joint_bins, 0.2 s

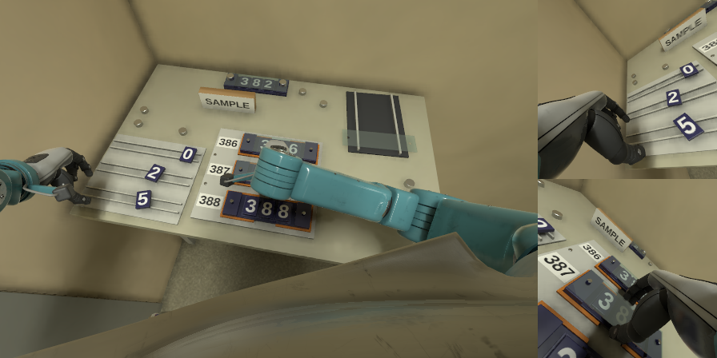R joints 31 20 -59 117 -8 -105 80, 420 -101 31, 3 1 -100, 91 -40 2, 49, tips 14 13 125, 21 77 125, 4 77 125. L joints 12 32 -5 126 24 -87 22, 454 293 97, 0 0 -100, -100 -1 0, 32, tips 15 -14 124, 15 -79 125, 7 -43 74. Torso joints 300. Base. Camera 133 -16 556, 46 -12 -88, -25 -97 0

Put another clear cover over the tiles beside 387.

128 128 128 128 128 128 128 142 128 114 129 129 137 129 128 134 129 128 128 128 128 128 128 128 86 128 128 128 128 128 128 128 128 128 128 128 128 128
